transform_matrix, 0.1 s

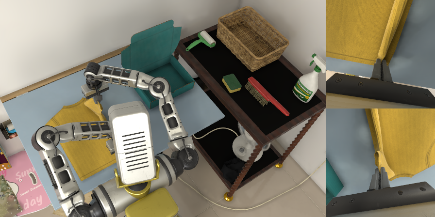R 531 -69 104, 0 0 -100, -2 100 0, 3. L 275 -53 25, 0 0 -100, 2 -100 0, 4. Base. Camera -394 256 1460, 45 -35 -82, -53 -85 7
right matrix: -1.000 -0.023 0.004 0.531 -0.023 1.000 0.000 -0.069 -0.004 0.000 -1.000 0.104; gripper: 0.003
left matrix: 1.000 0.015 0.000 0.275 0.015 -1.000 0.000 -0.053 0.000 0.000 -1.000 0.025; gripper: 0.004
base: 0.000 0.000 0.000

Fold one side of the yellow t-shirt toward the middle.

right matrix: -1.000 -0.023 0.002 0.530 -0.023 1.000 0.000 -0.092 -0.002 0.000 -1.000 0.103
left matrix: 1.000 0.015 0.001 0.275 0.015 -1.000 0.000 -0.053 0.000 0.000 -1.000 0.025; gripper: 0.000
